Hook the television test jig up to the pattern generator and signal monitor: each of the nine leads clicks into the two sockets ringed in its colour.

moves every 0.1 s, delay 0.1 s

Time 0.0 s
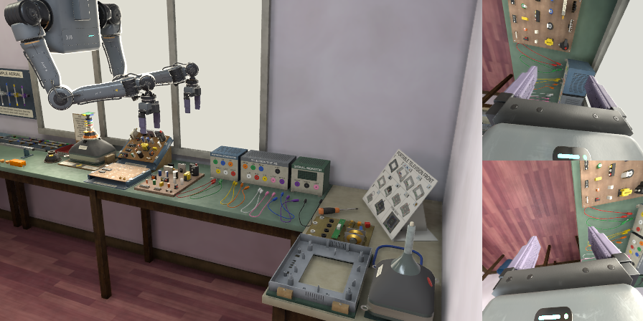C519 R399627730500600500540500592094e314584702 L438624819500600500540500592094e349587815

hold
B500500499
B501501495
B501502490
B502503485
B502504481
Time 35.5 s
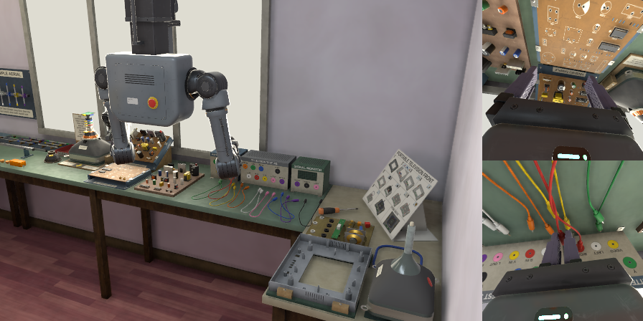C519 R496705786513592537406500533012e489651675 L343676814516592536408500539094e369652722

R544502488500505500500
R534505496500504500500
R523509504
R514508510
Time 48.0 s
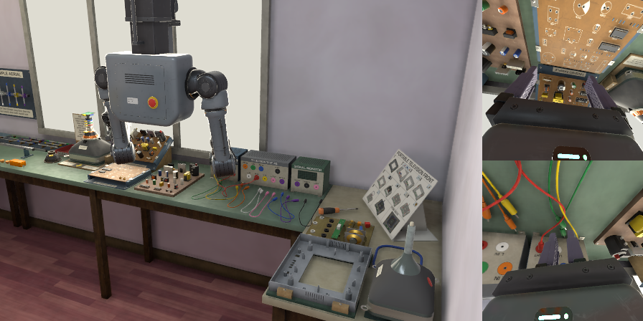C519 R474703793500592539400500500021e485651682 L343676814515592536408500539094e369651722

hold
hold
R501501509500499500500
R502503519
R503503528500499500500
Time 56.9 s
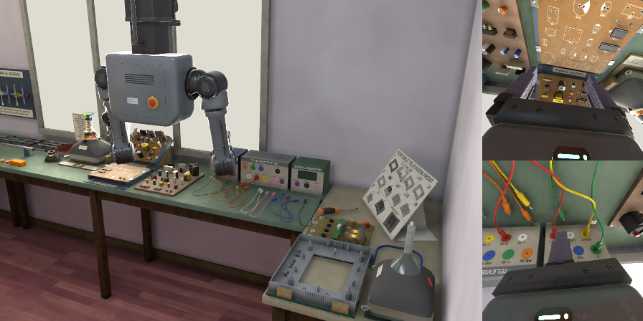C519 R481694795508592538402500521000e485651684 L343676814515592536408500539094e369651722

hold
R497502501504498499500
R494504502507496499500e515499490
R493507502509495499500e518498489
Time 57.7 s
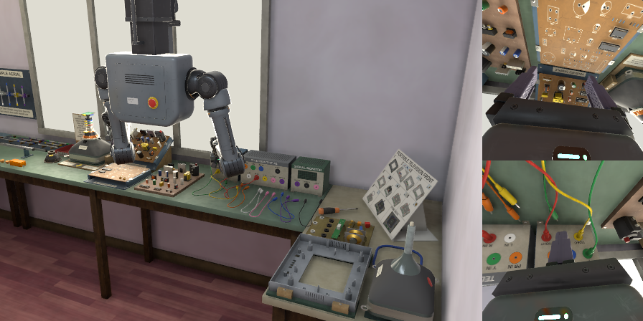C519 R477700796507584553401500512000e493650679 L343676814515592536408500539094e369652722

R499530501
R502526500
R505519499
R510510498
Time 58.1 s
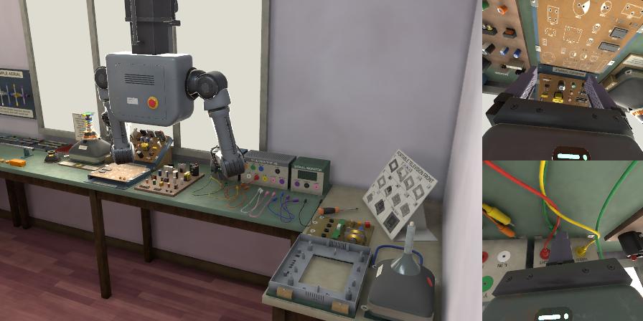C519 R477712797506584555401500511000e494650680 L343676814515592536408500539094e369652722

R514503498500500500523
R510500499
hold
R500500500
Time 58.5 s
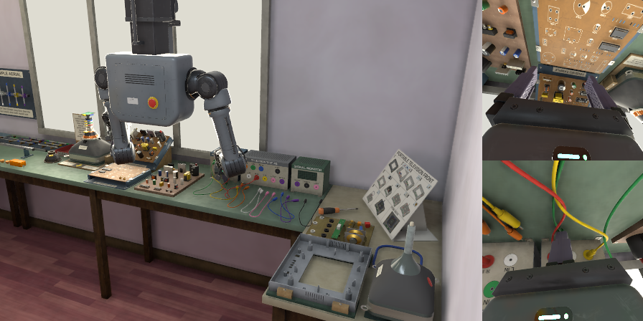C519 R482714796506584555401500511000e495649679 L343676814515592536408500539094e369652722

hold
hold
hold
R501504502
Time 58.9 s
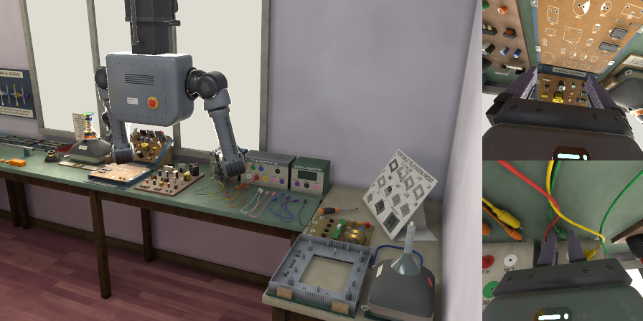C519 R481714796506584555401500511023e495649679 L343676814515592536408500539094e369652722

R501508503
R501508504
R501508503
R501505502
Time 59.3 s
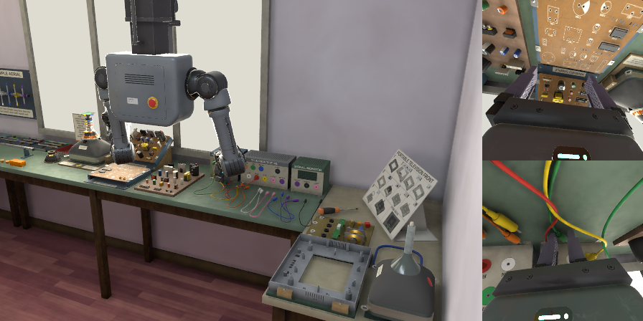C519 R482717797506583555401500511023e494650680 L343676814515592536408500539094e369651722

hold
hold
R501501500500500500477
hold
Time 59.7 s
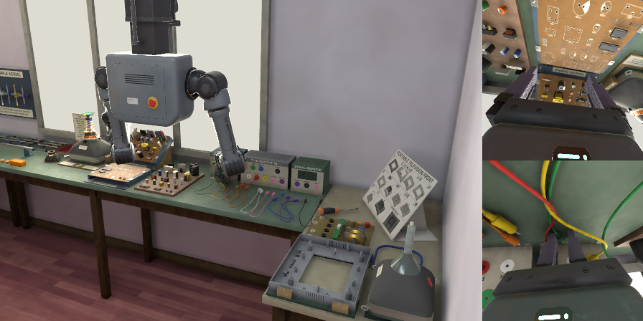C519 R482717798506583555401500511023e494650681 L343676814515592536408500539094e369652722

hold
hold
hold
hold
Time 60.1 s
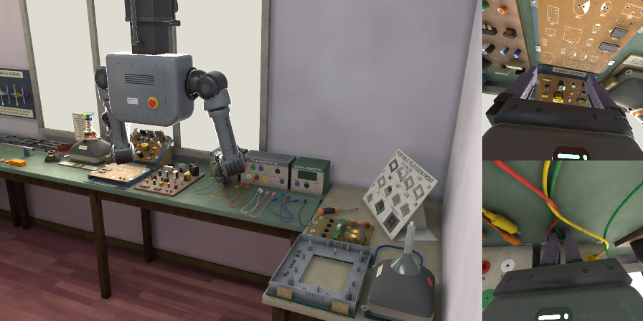C519 R482717798506583555401500511012e494650681 L343676814515592536408500539094e369652722

hold
hold
R495501500500503500500
R491500501500505500500
R488499502499506501500
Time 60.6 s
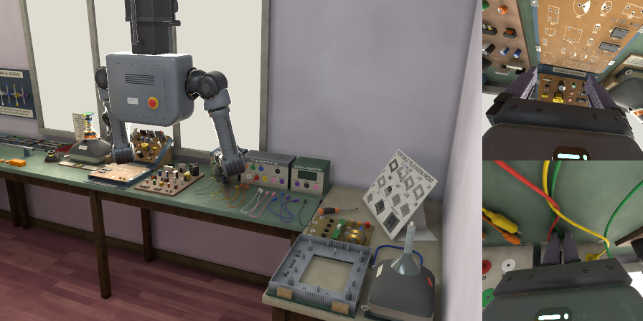C519 R482717798507583555401500513011e494650681 L343676814515592536408500539094e369652722

R489499502500506500500
R490500502500506500500
R490501501500507500500
R491501501500506500500
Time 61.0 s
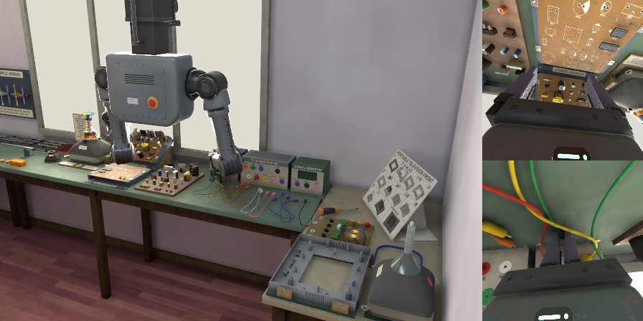C519 R477717798512584554402500521011e491650683 L343676814515592536408500539094e369652722

R492501501500504500500
R495501501500503500500
hold
hold
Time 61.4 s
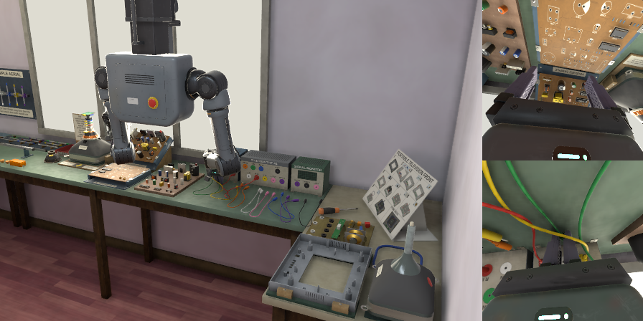C519 R474717799516583553404500529011e489651685 L343676814515592536408500539094e369651722

hold
R500501499500500500510
hold
hold
hold
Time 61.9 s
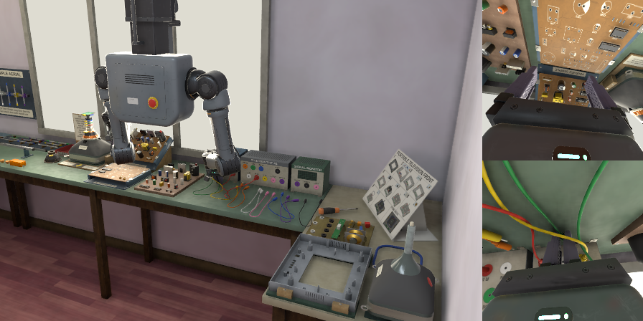C519 R474717799516583553404500529015e489651685 L343676814515592536408500539094e369652722

hold
hold
R500494500
R499482499
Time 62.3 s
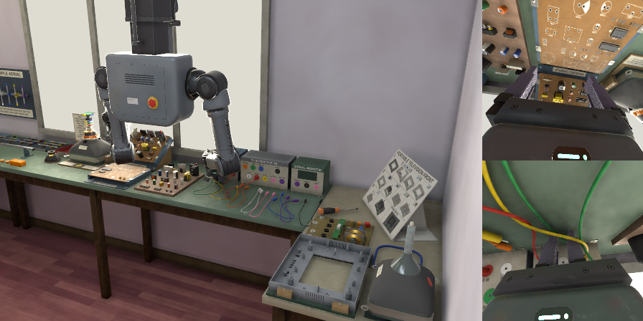C519 R474717799516583553404500529021e489651685 L343676814515592536408500539094e369652722

R499467497
R498455496
R499453495e515496498
R501459496e515496500
